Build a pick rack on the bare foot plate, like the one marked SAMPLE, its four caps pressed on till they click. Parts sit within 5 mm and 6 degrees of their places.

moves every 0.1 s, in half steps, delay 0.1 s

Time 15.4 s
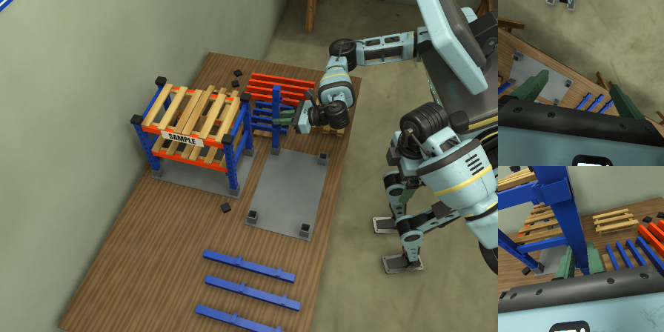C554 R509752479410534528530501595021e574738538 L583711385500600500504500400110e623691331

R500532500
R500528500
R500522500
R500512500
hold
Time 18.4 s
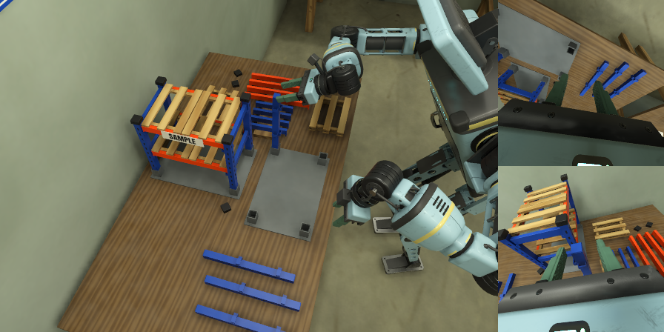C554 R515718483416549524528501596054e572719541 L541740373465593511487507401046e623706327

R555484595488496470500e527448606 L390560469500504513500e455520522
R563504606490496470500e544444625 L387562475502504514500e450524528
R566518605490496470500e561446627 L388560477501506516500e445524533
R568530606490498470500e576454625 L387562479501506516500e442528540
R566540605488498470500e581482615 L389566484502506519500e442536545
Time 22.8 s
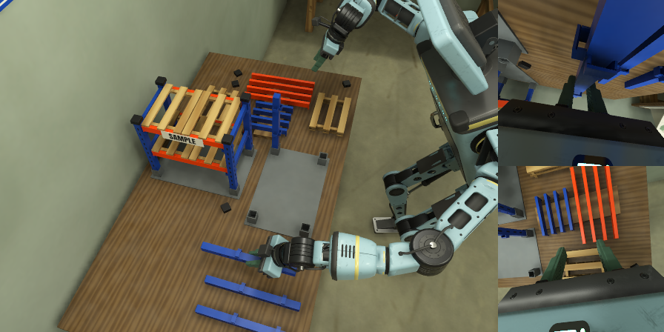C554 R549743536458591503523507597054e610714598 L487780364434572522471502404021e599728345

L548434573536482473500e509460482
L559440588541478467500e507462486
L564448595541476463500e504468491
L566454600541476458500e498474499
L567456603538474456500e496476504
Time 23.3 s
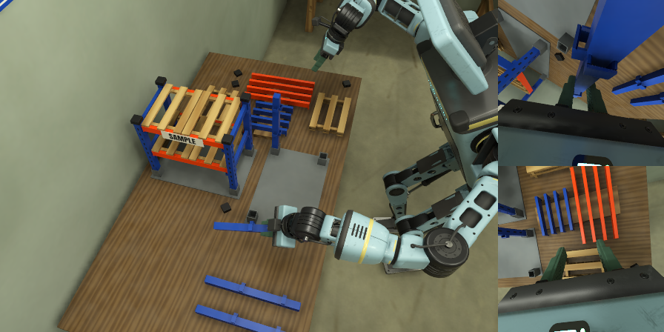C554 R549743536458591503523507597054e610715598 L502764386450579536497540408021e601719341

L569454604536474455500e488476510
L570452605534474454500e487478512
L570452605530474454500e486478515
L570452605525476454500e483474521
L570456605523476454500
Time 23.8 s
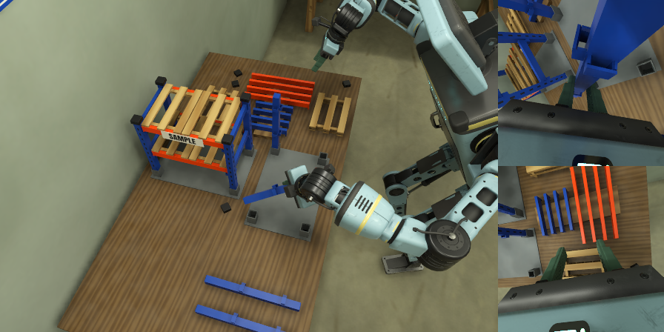C554 R549743536458591503523507597054e610715598 L518752411471582550535557426021e599714344

L571458608522476453500
L572466606518476451500
L571472608514476449500
L571484608513476448500e473486540
L571496603512474445500e471494544
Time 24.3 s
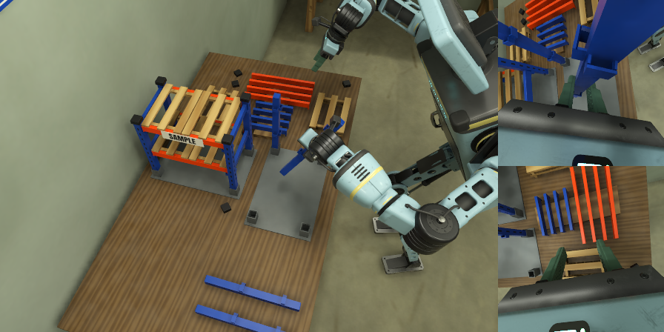C554 R549743536458591503523507597054e610714598 L540742444498579561578540451021e591708355

L564510591509476446500e476504539
L549518572506480452500
L531522545503484463500
L516522522501490476500
L506510505502496487500
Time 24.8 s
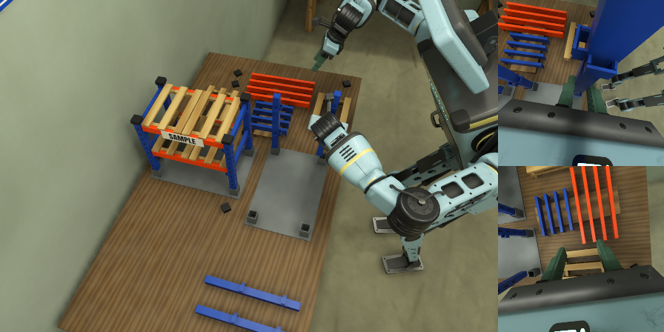C554 R549743536458591503523507597054e610714598 L553746463519572567595504469021e586711363

hold
hold
hold
L498502499
L498508499
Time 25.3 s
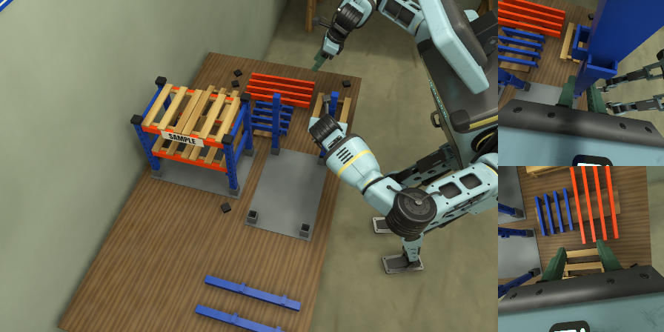C554 R549743536458591503523507597054e611714598 L554747463521571568595501470021e586712363

L500514500
L500518500
L500522500
L500526500
L500530500
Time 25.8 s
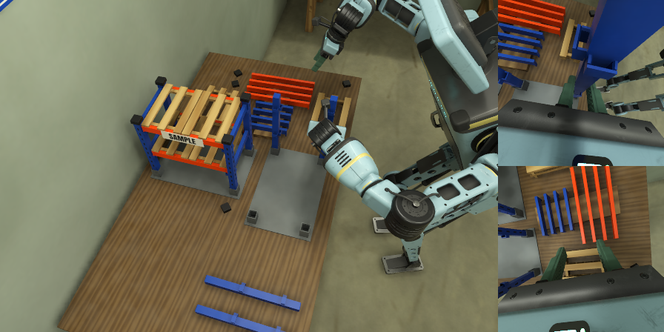C554 R549743536458591503523507597054e611714598 L554753464521571568595501470021e586715363

L500532500
L500530500
L500524500
L500512500
hold
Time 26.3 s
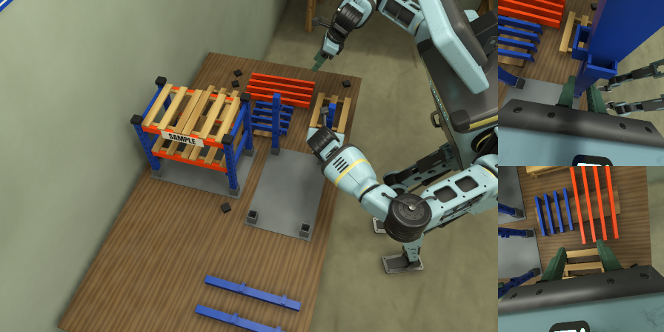C554 R549743536458591503523507597054e611714598 L554760464521571568595501470021e586719363

hold
L500500500500500500513
hold
hold
hold
hold
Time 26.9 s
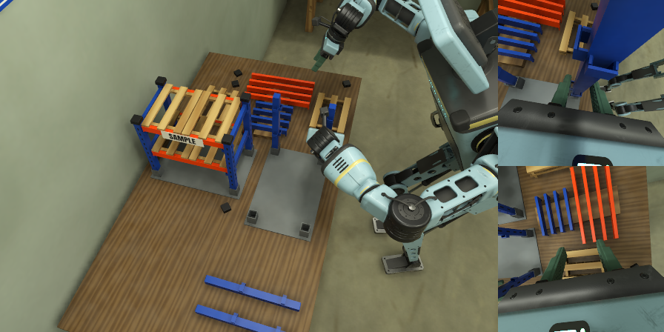C554 R549743536458591503523507597054e611714598 L554760464521571568595501470034e586719363

hold
hold
hold
hold
L495480484
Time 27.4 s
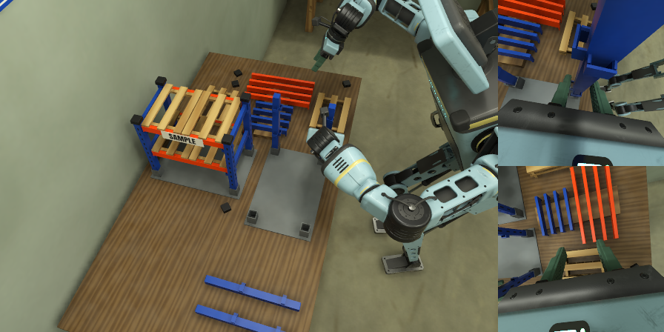C554 R549743536458591503523507597054e611714598 L554760464521571568595501470034e586719363

L490460470e511474479
L489452463
L489458463499500502511
L481474457500504509500
L475498452499508520500
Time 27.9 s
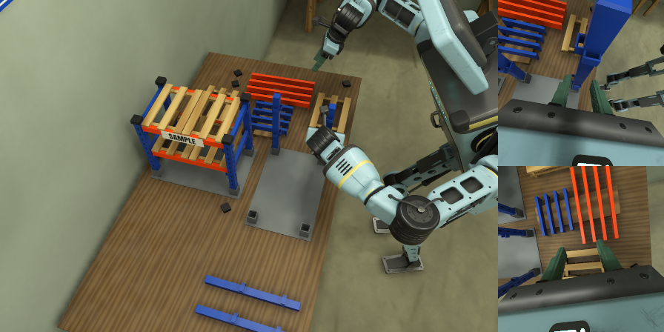C554 R549743536458591503523508597054e610714598 L551750455519571568595503470044e589714358

L462514429499512533500
L450520408498518544500
L442524392495522549500e535508453
L439524391493522550500e531504460
L435524389488524550500
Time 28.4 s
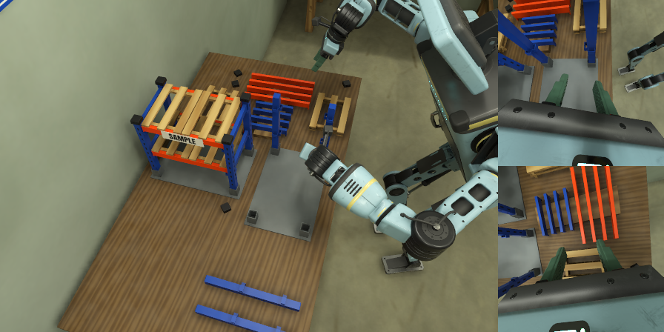C554 R549743536458591503523507597054e610715598 L538754431502577564582535455045e597716346

L436524392486524551500
L434526391483524552500
L432526390481526551500
L431528392478528552500e517506484
L433530392475528550500
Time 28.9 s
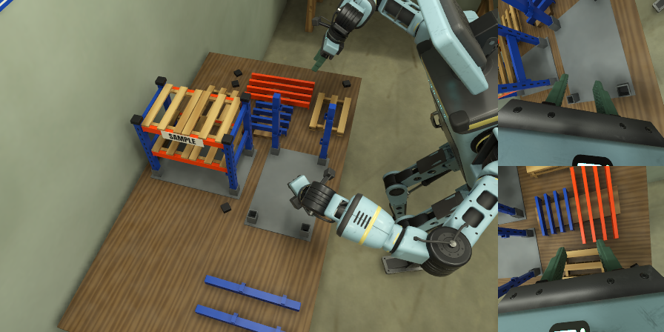C554 R549743536458591503523507597054e610714598 L520761401478581554545558432045e603720340

L431528392471526548500
L433530392470526546500
L437534390467526544500
L441534390465524543500
L443536391463524542500e494518508
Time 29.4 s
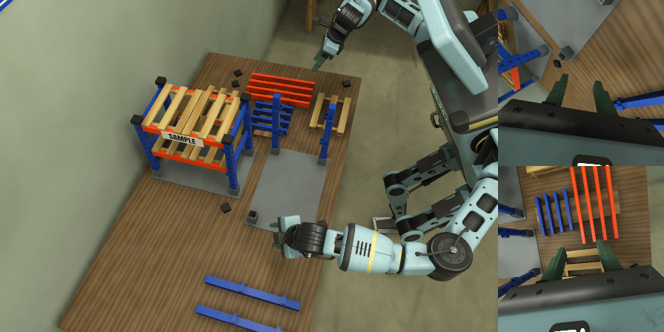C554 R549743536458591503523507597054e610714598 L504769373457580541505548412045e603724340

L447542393461522538500
L453548402460520536500
L461554418461520532500
L475550447470514523500
L488542476481508515500
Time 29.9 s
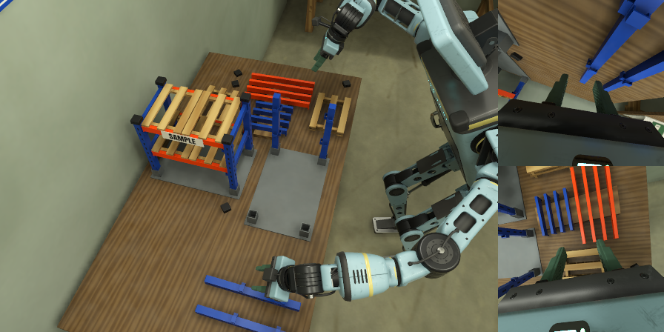C554 R549743536458591503523507597054e610714598 L491781345437574525474510404045e600732344

L495522493491504509500
L498508499
hold
L499500502
L499504502
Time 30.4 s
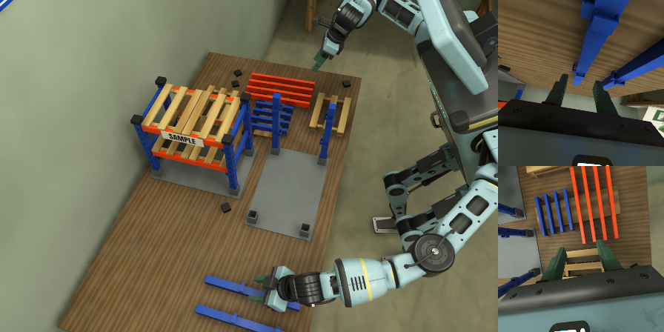C554 R549743536458591503523507597054e610714598 L489787342433571521470500405045e600735345

L499522502
L499542502
L499548502
L500542500
L500526500
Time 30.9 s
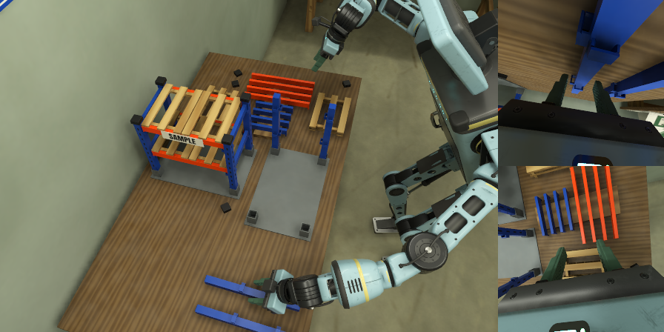C554 R549743536458591503523507597054e610714598 L489796342433571521470500405045e598740350

hold
hold
L500500500498500499460
L500500500498500499460
L500500500500500500460
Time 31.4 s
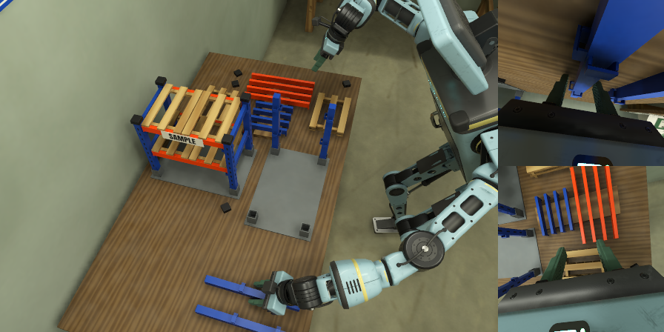C554 R549743536458591503523507597054e610714598 L489797342433571521470499405030e598741350

L500500500500500500470
hold
hold
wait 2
L500482500
L500464500
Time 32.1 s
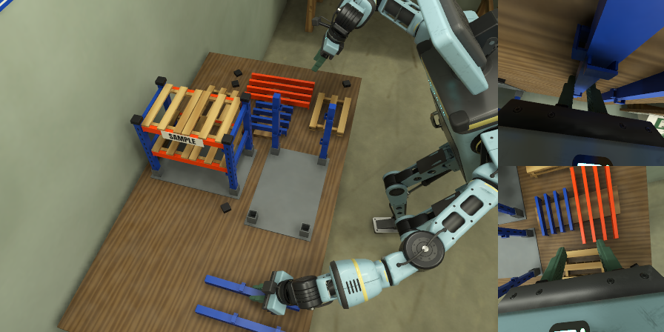C554 R549743536458591503523507597054e610714598 L489797342433571521470499405021e598741350

L500446500e510468476
L501444498e509466478
L501452498502500501500
L500470500
L500484500
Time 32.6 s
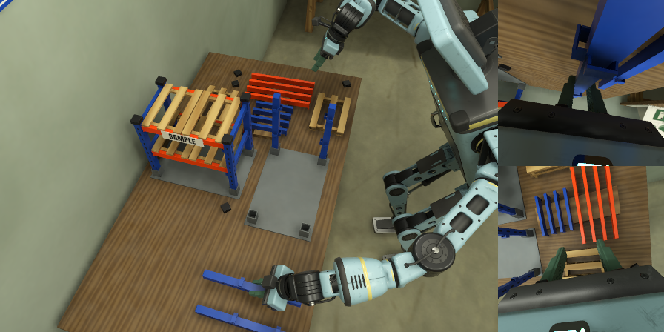C554 R549743536458591503523507597054e610714598 L489784342433571521470500405021e600734345

hold
hold
hold
B503502500
B512507500
B524514501
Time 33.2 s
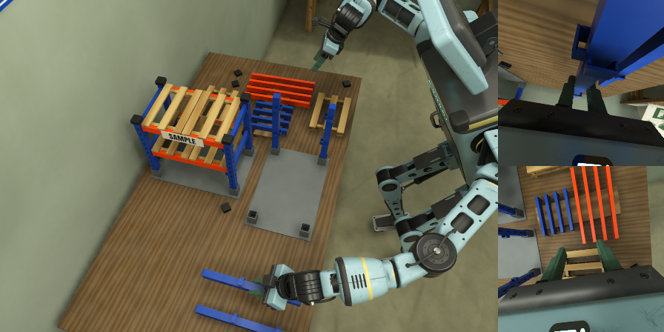C554 R547743535457590503523508597054e608714596 L488783341433571521470500405021e599733343

B535521501
B544526501
B549528501
B550529502
B548528502
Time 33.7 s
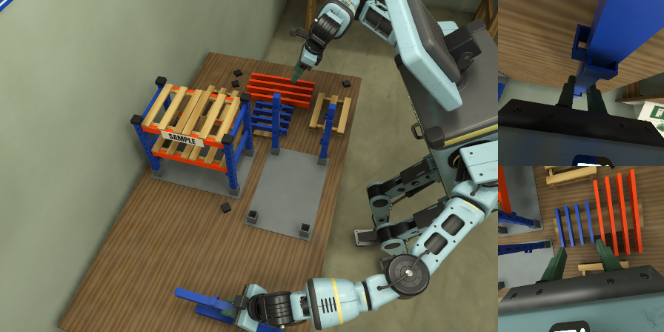C554 R523743519458591503523507597054e585714581 L464784325433571521470500405021e576733328

B543525501
B534520501
B523514501
B511507500
hold
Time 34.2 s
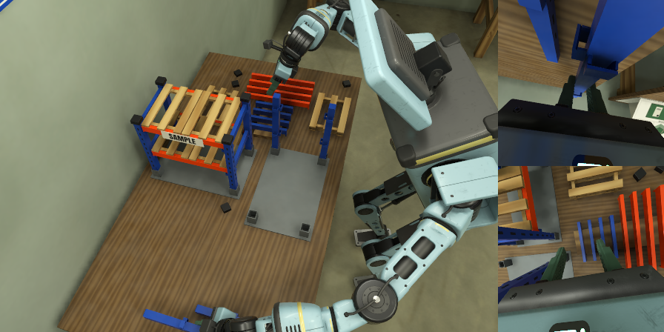C554 R506743508458591503522507597054e568714570 L448784313433571521470500404021e560733317

hold
hold
hold
hold
hold
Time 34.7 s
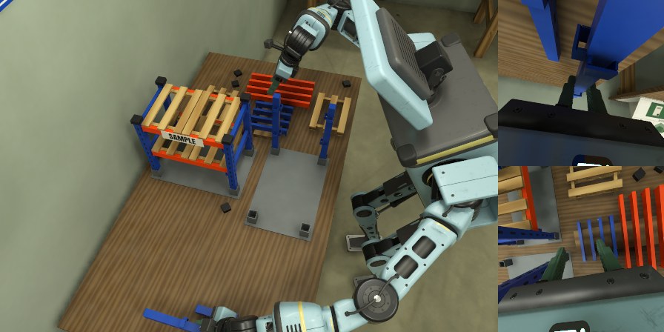C554 R507743508458591503522507597054e569714570 L449784314433571521470500404021e561733317

hold
L511476510497500492500
L524452523494500481500
L545438548490500470500
L569440568490500462500
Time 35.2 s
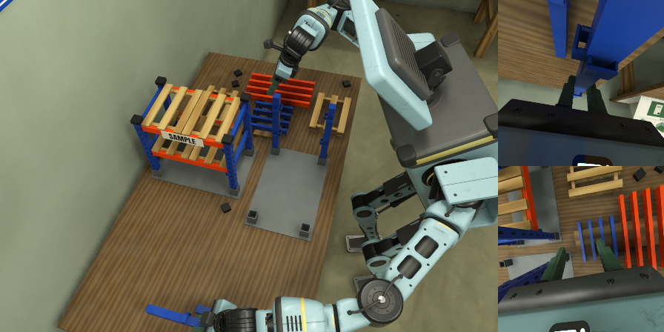C554 R507743508458591503522507597054e568714570 L454775319443580517471499404021e562726314

L581442579489500459500
L586448583489502459500
L588452587489502459500e496452504
L592456589488502458500e489454512
L595456588488502458500e480460521
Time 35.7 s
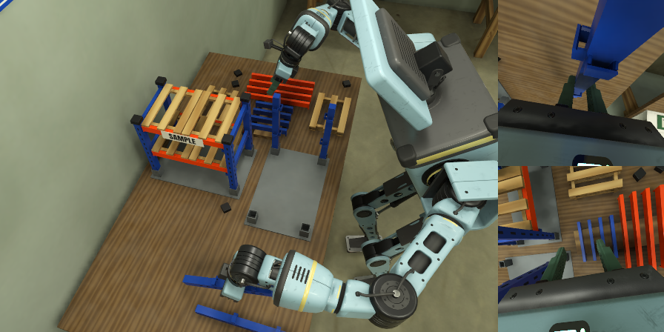C554 R507743508458591503522507597054e568715570 L475762340473596508471500404021e563715312

L596456589489502459500e478464525
L599458588488500458500
L602462587489500456500
Re500500500 L601462589489502454500e469470545
L601464589488502453500e470444554
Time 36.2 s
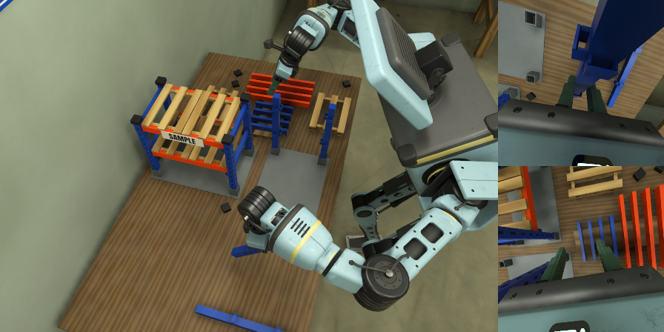C554 R507743508458591503522507597054e568714570 L505750366516599495470500404021e556704322

L598468590486502453500e472428564
L596472593484500452500e472428578
L586484588485500450500e468444589
L573492577485500450500e466476586
L550504552489500459500
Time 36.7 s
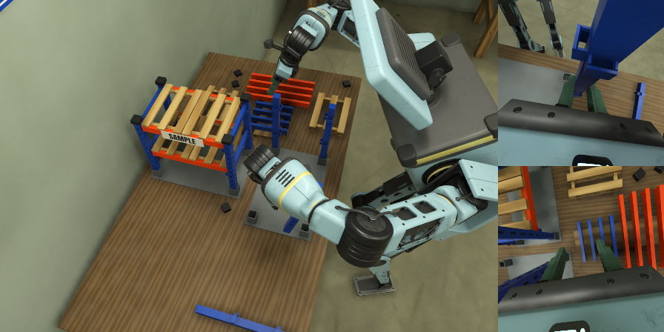C554 R507743508458590503522507597054e568714570 L529745389557580481470499405021e547689342

L524514523494500472500
L508510506496500485500
hold
hold
hold
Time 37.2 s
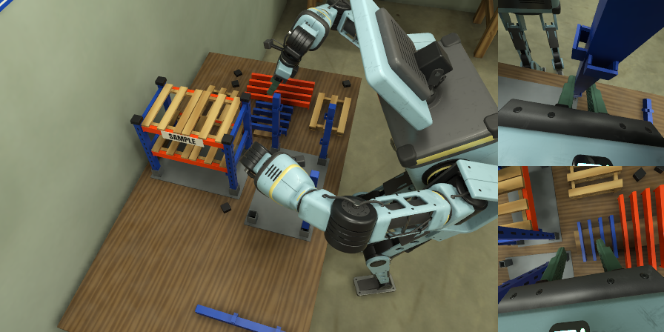C554 R507743508458591503522507597054e568714570 L532747392567571478469500405021e544692347

L499506502
L499512502
L500514500
L500516500
L502522501
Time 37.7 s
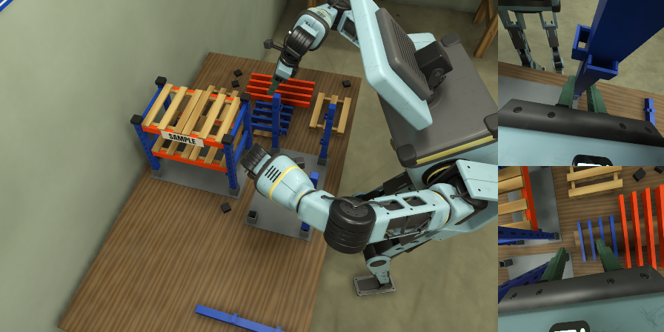C554 R507743508458591503522507597054e568714570 L532749392567571478469500405021e544693347

L502528501
L500532500
L500532500
L499528502e496512504
L500522500e498504504
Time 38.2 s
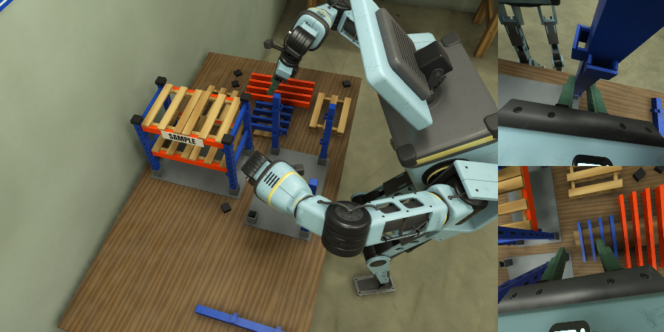C554 R507743508458591503522507597054e568714570 L532758392567571478469500405021e542698347

L500512500
hold
hold
L500500500500500500513
hold
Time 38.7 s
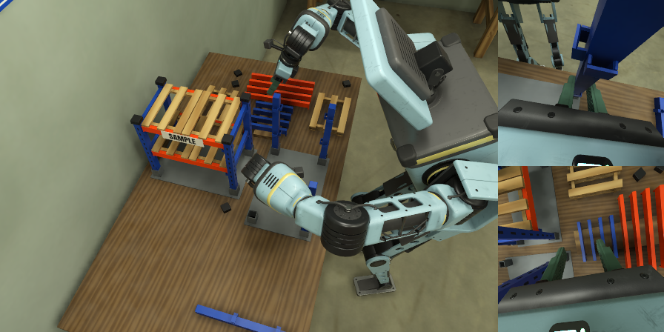C554 R507743508458591503522507597054e568714570 L532760392567571478469500405028e542699348

hold
hold
hold
hold
hold
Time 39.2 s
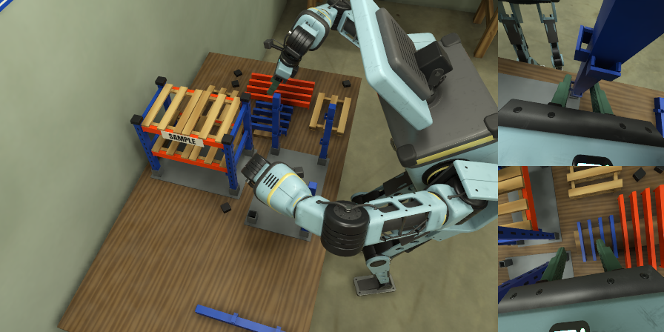C554 R507743508458591503522507597054e568714570 L532760392567571478469500405034e542699348

hold
hold
L484480505
L470460512500500500511
L464452513
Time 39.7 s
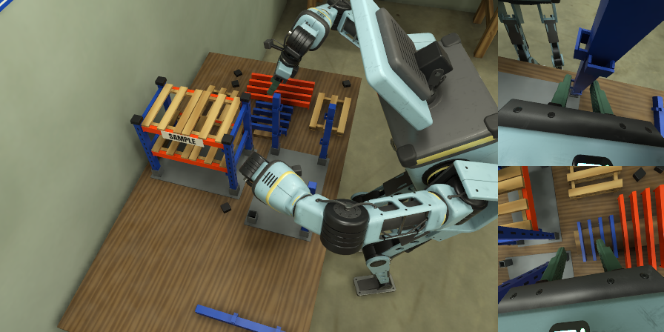C554 R507743508458591503522507597054e568714570 L529756393567571478469500405035e542698350

L466456510502500505500
L472474502505500516500
L478494491509500527500
L471506469512500535500e524472452
L456512449514500539500
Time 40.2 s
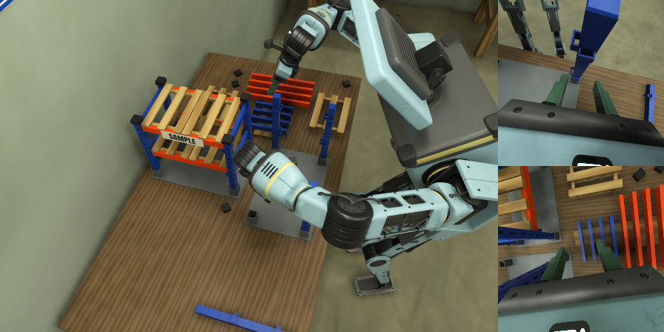C554 R507743508458591503522507597054e568714570 L520750391553583483469500405045e544692347

L444520425516500539500
L437528403516500539500
L436534396514498539500e543512419
L438538397514498539500e549520420
L442544397514500543500e557526417
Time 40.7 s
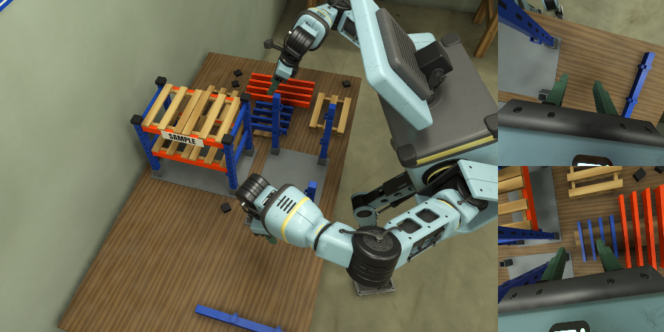C554 R507743508458591503522507597054e568714570 L504758366519598497470503405045e556694325

L445550396515500550500
L450550394515498555500
L454550392516498557500
L456548395517498560500e590552429
L460548397517498560500e589550444
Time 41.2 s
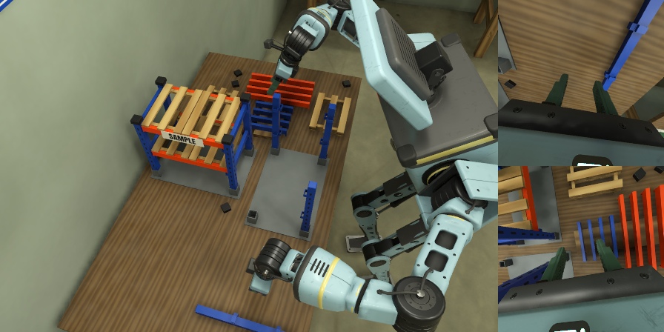C554 R507743508458591503522508597054e568714570 L491770340473596510469502405045e573704306

L465554409516500557500
L472560423514500552500
L482554451510498538500
L490542479506498523500
L496522496
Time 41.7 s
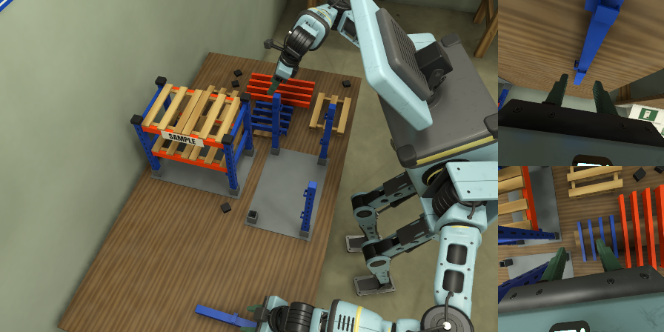C554 R507743508458591503522507597054e568714570 L484785320435573521469499405045e590717296

L498508499501500503500
hold
hold
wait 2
L501500503
hold
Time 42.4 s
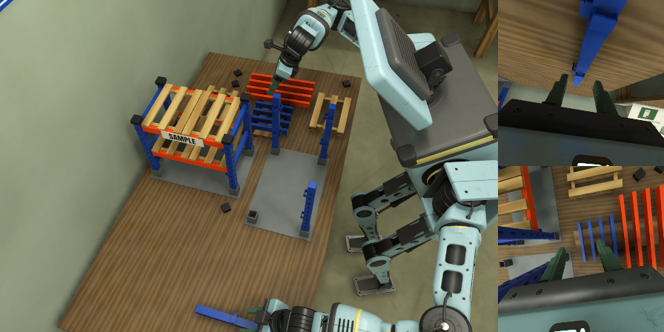C554 R507743508458591503522507597054e568714570 L483786320433571521469499405045e590719296

hold
hold
L500524500
L500546500
L500550500
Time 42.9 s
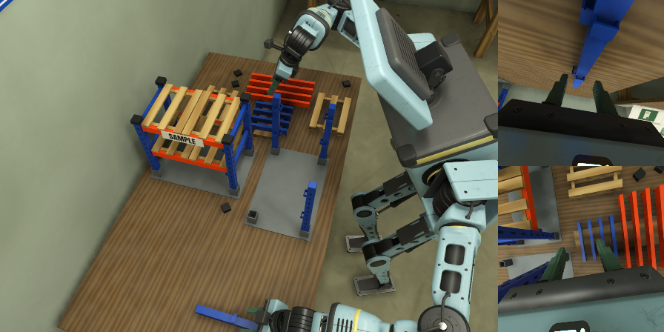C554 R507743508458591503522507597054e568714570 L484790320433571521469500405045e590719296

L498540499e483508507
L500524500
hold
hold
L499500502500500500460
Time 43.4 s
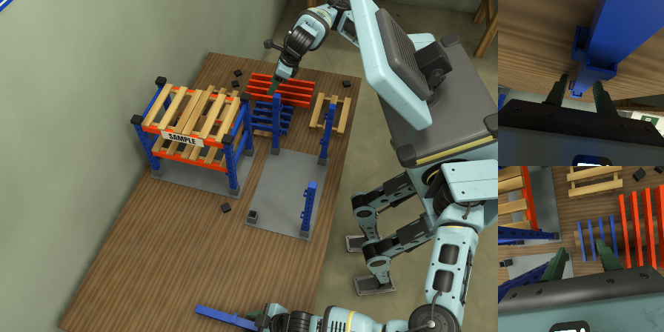C554 R507743508458591503522507597054e568714570 L483797320433571521469500405045e587722297

L499500502500500500460
L500500500500500500460
hold
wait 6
L501498498
hold
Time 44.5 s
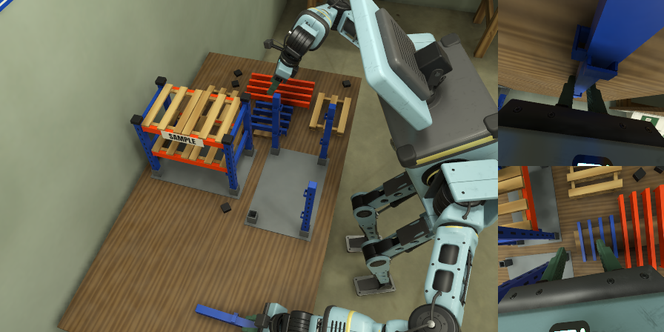C554 R507743508458591503522507597054e568715570 L483797320433571521469500405021e587722297

hold
hold
L500482500
L500464500
L500448500
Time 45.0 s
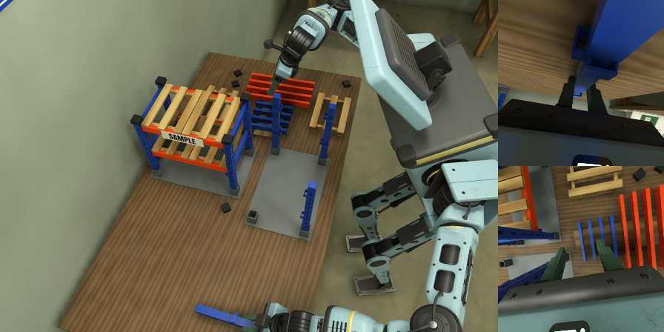C554 R507743508458591503522507597054e568714570 L483793320433571521469499405021e588721297

L500444500
L500454500
L500468500
L500486500
L500494500
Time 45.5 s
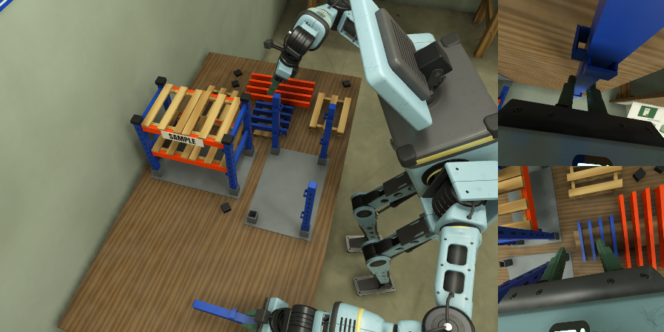C554 R507743508458591503522507597054e568714570 L484783320433571521469499405021e591718295

hold
hold
L501478507487506500500
L502458519471512499500
L502446541459518497500e483468507
L502444562449522494500e466462514
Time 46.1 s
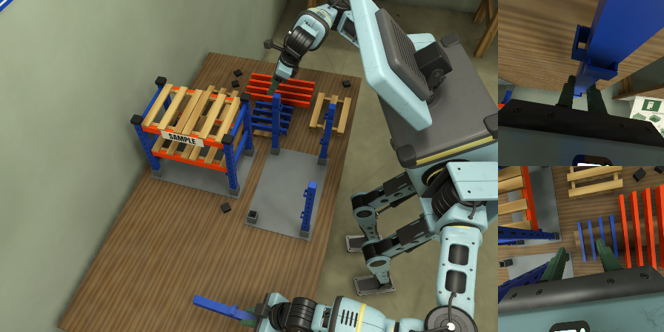C554 R507743508458591503522507597054e568714570 L484779322434573516465490407021e591716295

L501444579444524492500e448462523
L502450589444526487500e435458536
L502448598443528485500e420446552
L507452602445530481500e412442568
L510454606446530479500e411438583
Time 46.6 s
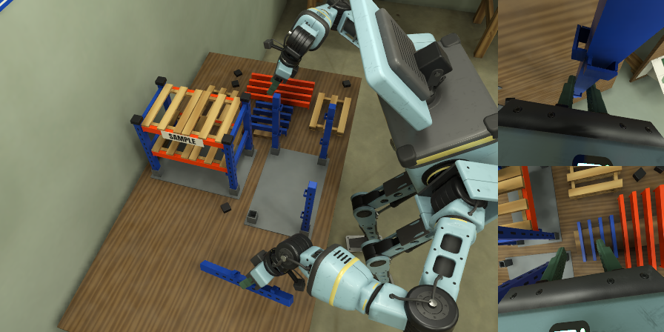C554 R507743508458591503522507597054e568714570 L484763346444582487440449438021e571701308

L510454606449528477500e416438596
L510456610451530473500e418442613
L510456613452530471500e427444627
L509460612453528469500
L508462614454528466500
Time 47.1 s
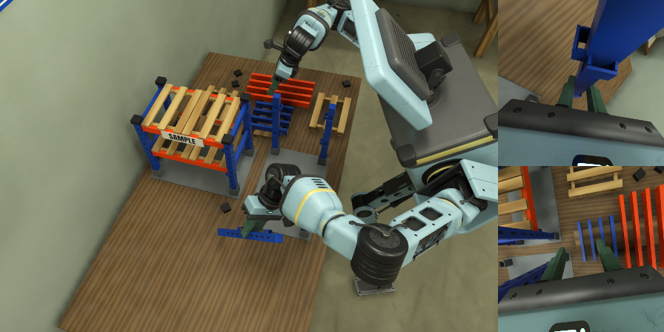C554 R507743508458591503522507597054e568714570 L487751376457581461415449485021e550685340

L505468610455528464500
L504478598458528463500e471492642
L506490581463526461500
L505498561467522463500
L503508533477516470500
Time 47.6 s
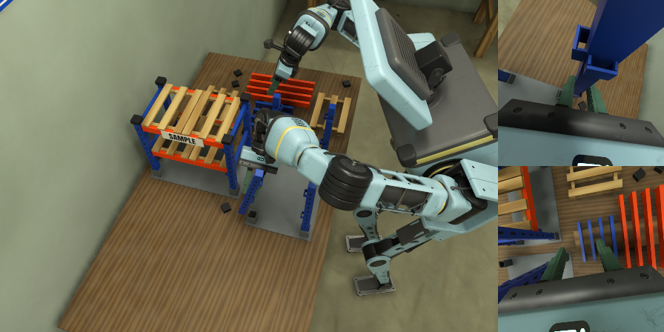C554 R507743508458591503522507597054e568714570 L489745402474574438404485523021e542686376

L501510512485510481500
L499506502493506492500
hold
L500498500500500500500
hold
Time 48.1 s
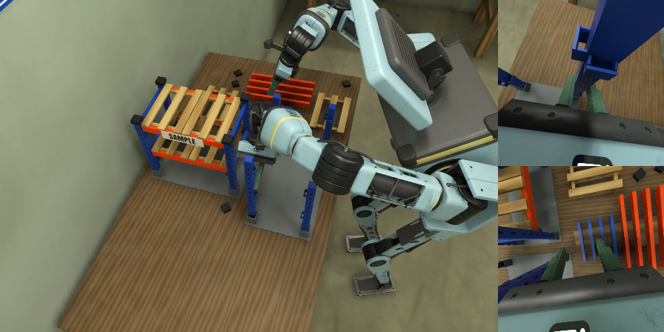C554 R507743508458591503522507597054e568714570 L489747405478570432405500530021e541688380

L500500500
L500506500
L500512500498500499500
L500514500
L500516500
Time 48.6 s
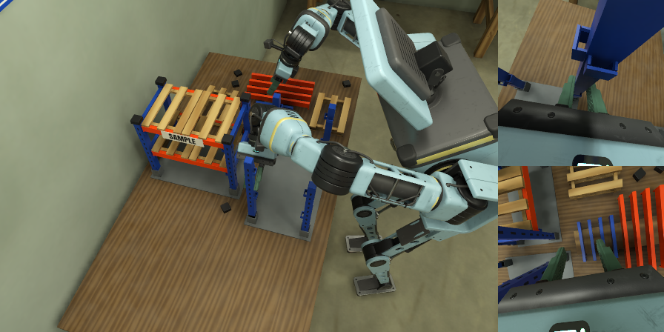C554 R507743508458591503522507597054e568714570 L489749405479570432405501530021e541690381

L500522500
L500526500
L500532500
L500534500
L500528500e497512505
